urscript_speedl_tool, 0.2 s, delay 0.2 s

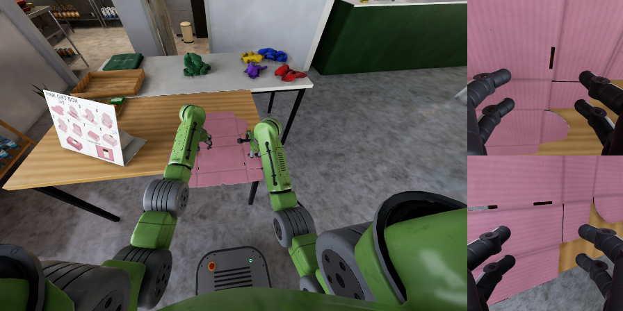R 92 604 505, -10 88 46, -10 -47 88, 72, tips 19 -44 147, 18 44 147, -18 44 147, -18 -44 147. L -180 625 528, -10 96 24, -99 -7 -15, 72, tips 18 44 147, 18 -44 147, -18 -44 147, -18 44 147. Base. Camera 1480, 0 80 59, 100 0 0

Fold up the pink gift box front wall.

speedl(in_tool([0.128, -0.170, -0.077, 0.05, 0.18, 0.01]), a=5) # right
rq_move(108) # right
set_thumb([0.000, 0.000, 0.000]) # right
set_index([0.000, 0.000, 0.000]) # right
set_middle([0.000, 0.000, 0.000]) # right
set_ring([0.000, 0.000, 0.000]) # right
speedl(in_tool([0.054, -0.115, 0.082, 0.10, 0.27, 0.03]), a=5) # left
rq_move(109) # left
set_thumb([0.000, 0.000, 0.000]) # left
set_index([0.000, 0.000, 0.000]) # left
set_middle([0.000, 0.000, 0.000]) # left
set_ring([0.000, 0.000, 0.000]) # left
set_base([0.000, 0.000, 0.00])
